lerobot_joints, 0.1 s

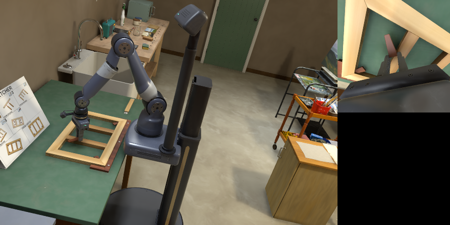R joints -23 40 106 -1 35 -18, 404 146 54, -1 -2 -100, 67 -74 1, 22. Torso joints 538. Base. Camera -11 1493 1002, -1 -89 -46, -98 -9 20
{"j1.pos": -23.4, "j2.pos": 39.9, "j3.pos": 105.6, "j4.pos": -1.2, "j5.pos": 35.5, "j6.pos": -17.8, "grip.pos": 20, "t1.pos": 537.9, "forward.pos": 0.0, "left.pos": 0.0, "turn_left.pos": 0.0}

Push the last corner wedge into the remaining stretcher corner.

{"j1.pos": -26.5, "j2.pos": 44.6, "j3.pos": 100.9, "j4.pos": -0.4, "j5.pos": 35.6, "j6.pos": -17.3, "grip.pos": 0, "t1.pos": 537.8, "forward.pos": 0.1, "left.pos": 0.0, "turn_left.pos": 0.0}
